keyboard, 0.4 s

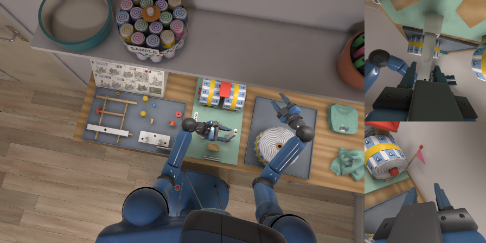R 482 1083 358, -28 43 86, 49 -70 51, 46. L 237 1160 190, 91 39 -15, 17 0 99, 46. Base. Camera 1312, 0 98 22, 100 0 0

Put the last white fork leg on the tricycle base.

L> a37 r12 w6 i1 j1
